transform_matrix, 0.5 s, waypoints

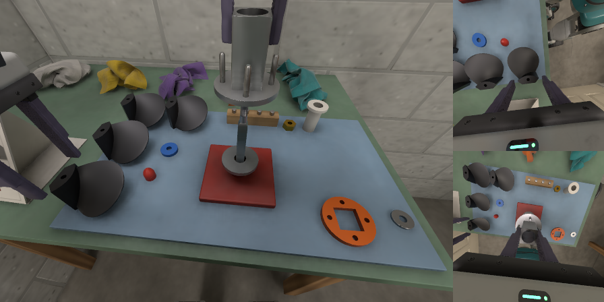R 387 -27 293, 0 0 -100, -10 -100 0, 40. L 333 292 102, -1 0 -100, -100 10 1, 74. Base. Head 0 48. Camera 149 0 355, 67 0 -74, 0 -100 0
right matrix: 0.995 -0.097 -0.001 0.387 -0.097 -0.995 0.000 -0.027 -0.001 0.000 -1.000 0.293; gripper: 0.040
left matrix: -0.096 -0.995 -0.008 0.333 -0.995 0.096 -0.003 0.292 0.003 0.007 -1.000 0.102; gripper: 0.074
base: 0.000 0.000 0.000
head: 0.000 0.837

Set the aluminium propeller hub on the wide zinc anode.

right matrix: 0.995 -0.099 -0.001 0.385 -0.099 -0.995 0.000 -0.028 -0.001 0.001 -1.000 0.279; gripper: 0.001
left matrix: -0.096 -0.995 -0.007 0.333 -0.995 0.096 -0.003 0.292 0.004 0.007 -1.000 0.088
head: -0.001 0.836
